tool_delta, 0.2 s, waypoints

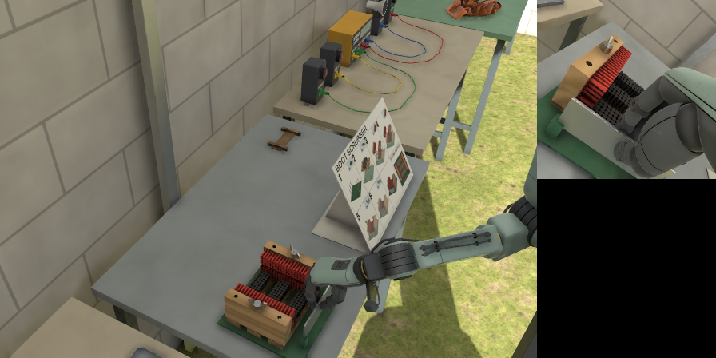R 140 1038 802, -11 99 6, -88 -12 46, 0, tips 20 49 147, 30 66 150, 8 66 149, -14 51 67. Base. Camera 1942, 1 63 78, 100 -1 0

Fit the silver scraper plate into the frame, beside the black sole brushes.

R499498506t502519492i498486494m499488493r500499500 B500500500
